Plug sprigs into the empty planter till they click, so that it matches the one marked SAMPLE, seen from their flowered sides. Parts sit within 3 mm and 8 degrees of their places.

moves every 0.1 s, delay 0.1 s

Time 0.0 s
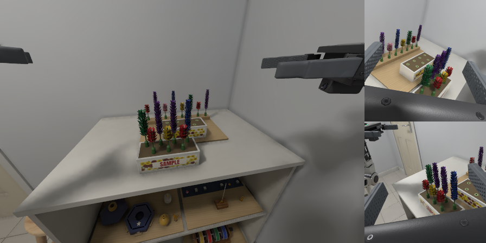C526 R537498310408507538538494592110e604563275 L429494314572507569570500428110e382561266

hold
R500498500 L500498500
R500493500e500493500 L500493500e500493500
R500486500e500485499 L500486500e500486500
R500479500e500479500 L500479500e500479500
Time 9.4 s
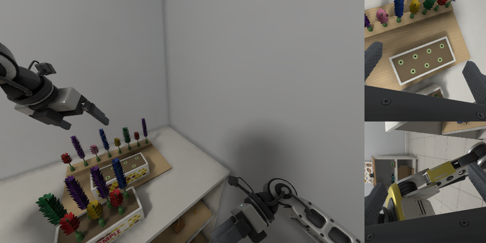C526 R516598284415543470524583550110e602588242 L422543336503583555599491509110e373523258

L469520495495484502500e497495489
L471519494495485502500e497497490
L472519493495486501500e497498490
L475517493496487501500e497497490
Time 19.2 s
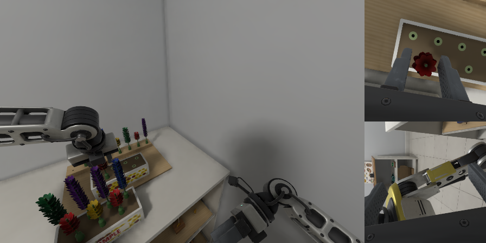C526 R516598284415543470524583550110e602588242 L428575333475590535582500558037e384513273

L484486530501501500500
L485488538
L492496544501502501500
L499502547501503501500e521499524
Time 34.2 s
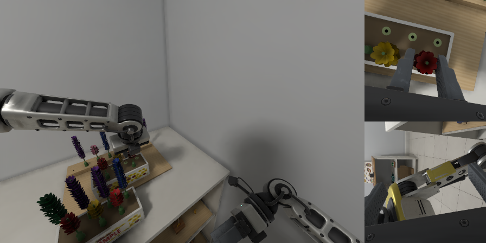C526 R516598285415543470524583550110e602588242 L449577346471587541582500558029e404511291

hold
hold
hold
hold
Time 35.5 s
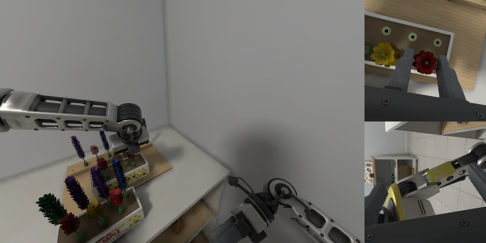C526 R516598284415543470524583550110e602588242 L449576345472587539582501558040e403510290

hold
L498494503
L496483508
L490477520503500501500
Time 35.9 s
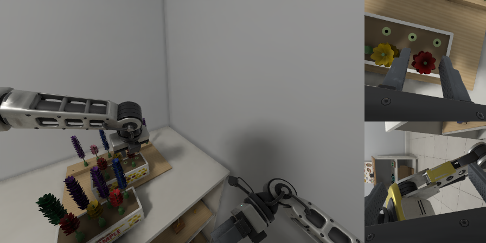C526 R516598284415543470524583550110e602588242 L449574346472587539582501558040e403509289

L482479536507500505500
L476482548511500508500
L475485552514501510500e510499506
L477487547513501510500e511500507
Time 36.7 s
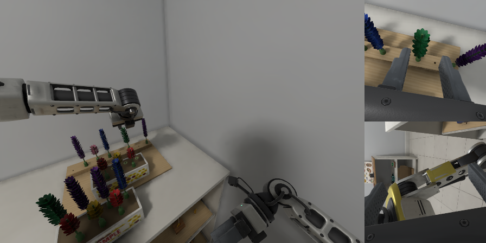C526 R516598284415543470524583550110e602588242 L434562376459570558582500558040e409509292

hold
hold
L496510506
L491520513501500500500
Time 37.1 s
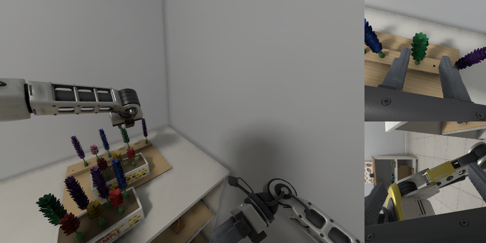C526 R516598284415543470524583550110e602588242 L434562377459570559582500557040e409510293

L488526516
L488524515
L491520511
L494514508
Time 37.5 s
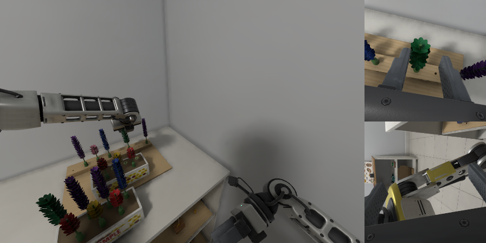C526 R516598284415543470524583550110e602588242 L430572383459570559582500558040e410516295

L497507505
hold
hold
L500500499500500500460
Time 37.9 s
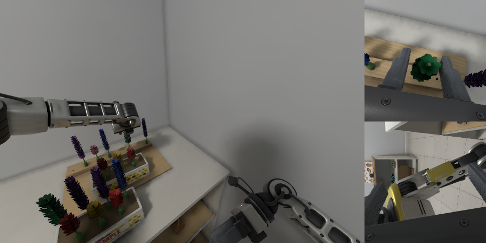C526 R516598284415543470524583550110e602588242 L428575385459569559582500557040e410518296

hold
L500500500
hold
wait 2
L501495500
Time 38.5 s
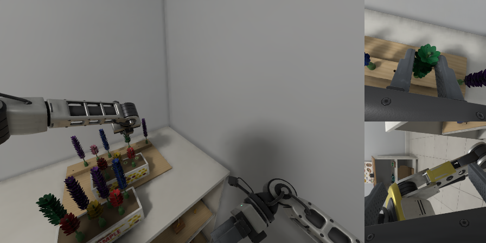C526 R516598284415543470524583550110e602588242 L428575385459569559582500558028e410518296

L501488500
L500481500
L500477499
L498470490
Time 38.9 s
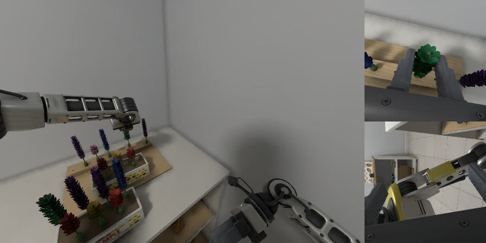C526 R516598284415543470524583550110e602588242 L429568384459569559582500557028e410515295

L496466480
L493474466e476481478
L491489455e471484473
L490498449
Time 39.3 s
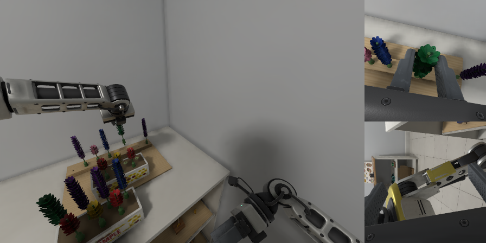C526 R516598284415543470524583550110e602588242 L426558371459569560582499557028e400507286

L490500448
L490501449
L490501449
L490501453e477502471
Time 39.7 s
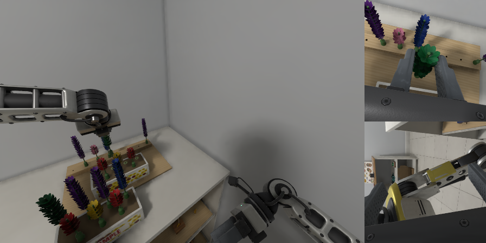C526 R516598284415543470524583550110e602588242 L421557349459569560582499557028e387507274

L492502460e482503476
L494506472e488505484
L497508484e493505492
L499506493e497504498
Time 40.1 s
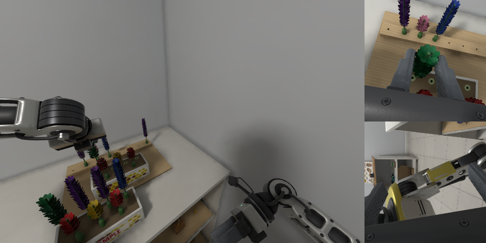C526 R516598284415543470524583550110e602588242 L419559337459569559582499557028e381509266

L500503498500500500500e499501500
hold
hold
hold
L499501501
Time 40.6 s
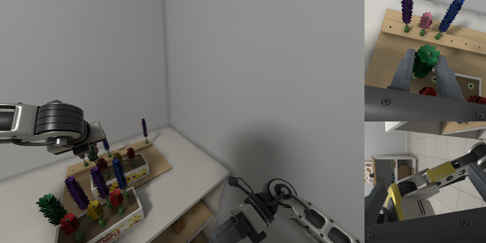C526 R516599284415543470524583550110e602588242 L419560336459569559582499557028e381509266

L498502501
L498504500
L500505499
L500506500
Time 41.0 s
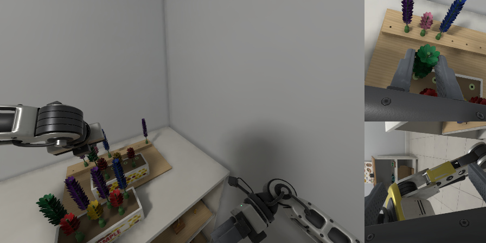C526 R516599284415543470524583550110e602588242 L418561336459569559582499557028e380510266

L500507500
L500510500
L500512500
L500515500
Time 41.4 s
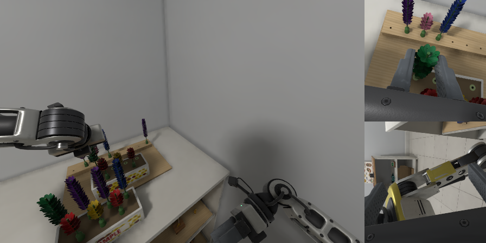C526 R516599285415543470524583550110e602588242 L418561337458568560582500557028e380510267

L499501501499500499500
hold
hold
hold
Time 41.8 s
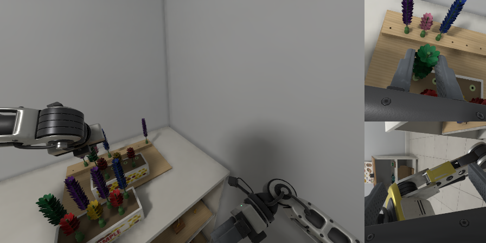C526 R516599284415543470524583550110e602588242 L418561337458568560582500557028e380510267

hold
hold
L501500499498500499500
L501498499
hold
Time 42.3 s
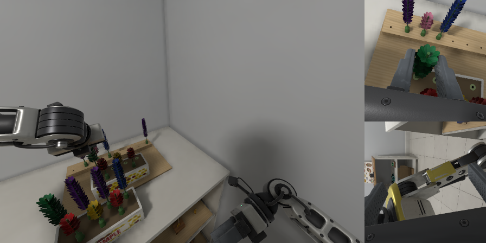C526 R516599284415543470524583550110e602588242 L418561336459570559582500557028e380510267

hold
hold
L497492498501500500500
L492484495502500501500
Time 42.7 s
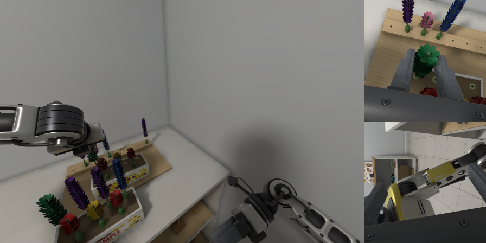C526 R516599284415543470524583550110e602588242 L418560336459569559582500557028e380510266

L486480492506500504500
L482481490509500508500
L481483489511500509500
L482484489512500509500
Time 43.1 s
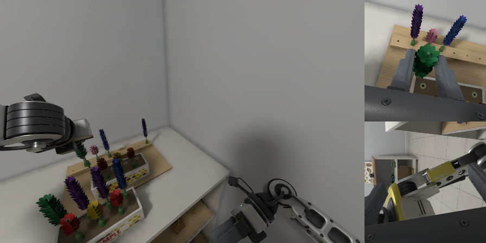C526 R516599284415543470524583550110e602588242 L411552332454558567582500557028e375513258

L484485490511500507500
L487488492508500506500
L492493495
hold
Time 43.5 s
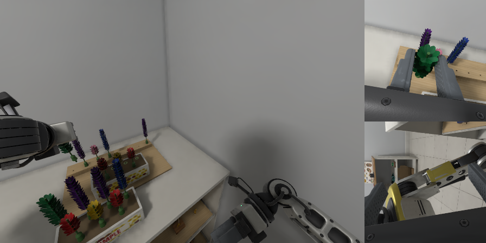C526 R516599284415543470524583550110e602588242 L405547329449546573582500557028e371517251

hold
L500500500
L501501501
L508504505e506490511
L516508509499500499500e512483521
